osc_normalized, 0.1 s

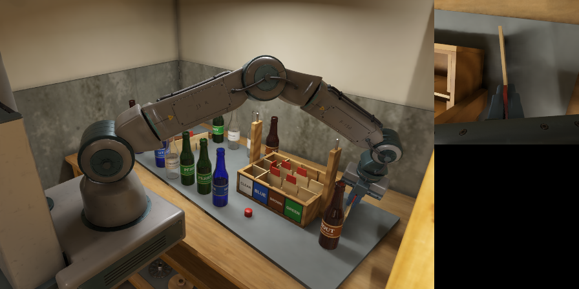R 582 -394 920, 16 24 -96, 15 -97 -21, 3. Base. Camera -243 -594 1477, 67 59 -44, 66 -75 0

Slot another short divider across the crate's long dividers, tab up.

[0.000, 0.000, 0.118, 0.000, 0.000, 0.000, 0.99, 0.000, 0.000, 0.000]
